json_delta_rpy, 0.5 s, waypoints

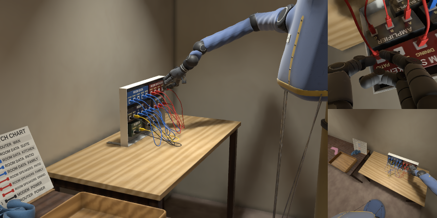R 704 -753 1096, 63 -37 -69, 70 64 30, 0, tips 0 -26 166, 15 1 171, -15 -25 119. Base. Camera 826 1847 1573, -4 -97 -23, -100 4 0

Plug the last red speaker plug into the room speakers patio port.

{"arm": {"position": {"x": 10.6, "y": -4.8, "z": 1.5}, "rotation": {"roll": -0.1, "pitch": -0.2, "yaw": 0.0}, "thumb": {"thumb_x": 0.0, "thumb_y": 13.9, "thumb_z": -5.8}, "index": {"index_x": 0.0, "index_y": -23.7, "index_z": -16.5}, "middle": {"middle_x": 0.0, "middle_y": 0.0, "middle_z": -0.2}}, "base": {"forward": -0.1, "left": 0.0, "turn_left": 0.0}}
